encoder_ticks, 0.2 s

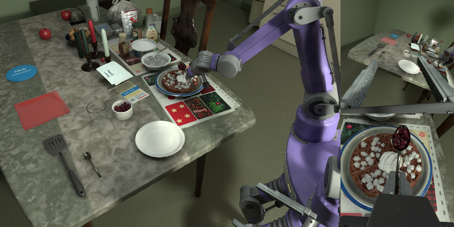R joints 15 17 133 -34 56 55, 441 -429 75, 31 -60 -74, -84 -54 8, 8. L joints 77 -3 128 91 112 108, 227 366 314, 81 -57 -12, -49 -78 39, 80. Torso joints 257. Camera 337 696 845, 13 -74 -67, -99 -17 0
2217,2243,3563,1657,2683,2672,8,2927,2018,3504,3081,3326,3281,80,257

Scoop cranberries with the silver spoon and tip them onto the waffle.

2218,2243,3547,1652,2718,2584,0,2928,2018,3505,3082,3326,3281,80,257
